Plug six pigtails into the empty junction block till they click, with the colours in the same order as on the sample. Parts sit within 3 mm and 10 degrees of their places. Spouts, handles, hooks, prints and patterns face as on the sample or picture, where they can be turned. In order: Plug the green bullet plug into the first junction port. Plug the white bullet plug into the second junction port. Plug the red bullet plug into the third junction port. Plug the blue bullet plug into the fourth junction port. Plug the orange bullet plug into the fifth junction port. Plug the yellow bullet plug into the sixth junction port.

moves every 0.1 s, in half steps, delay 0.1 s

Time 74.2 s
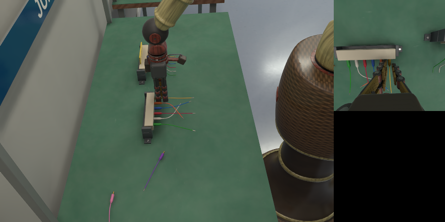C547 R482705461500600501500499600015e553557460

R516462503498500501540
R526440501498500501540
R539428501499500498540
R551426500499500498540
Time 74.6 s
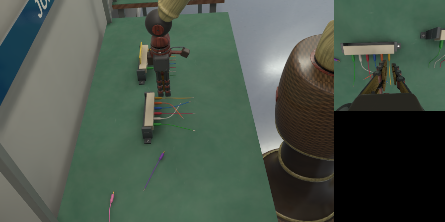C547 R486696462499600500500500600015e557551460

R558438502500500500540
R556454503500500500540
R548468502501500497534
R532478501
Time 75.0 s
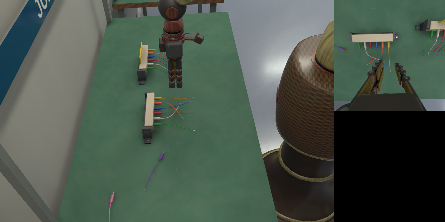C547 R497685462499600500500500600039e570540460

R520486501
hold
hold
hold
